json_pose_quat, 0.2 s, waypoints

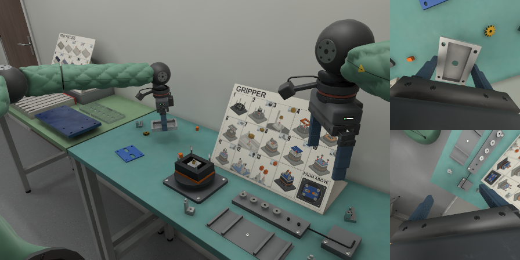R 571 -353 1151, 0 1 -100, 87 50 0, 110. L 937 287 933, 0 0 -100, 82 58 0, 78. Camera 6 -389 1487, 77 44 -46, 47 -88 -5
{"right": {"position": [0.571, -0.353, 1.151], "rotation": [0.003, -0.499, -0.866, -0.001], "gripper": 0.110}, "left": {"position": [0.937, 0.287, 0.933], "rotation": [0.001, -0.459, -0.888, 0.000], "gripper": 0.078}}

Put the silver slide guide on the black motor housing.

{"right": {"position": [0.571, -0.352, 1.153], "rotation": [-0.001, -0.499, -0.866, -0.001]}, "left": {"position": [0.915, 0.259, 0.957], "rotation": [0.002, -0.502, -0.865, 0.000], "gripper": 0.068}}
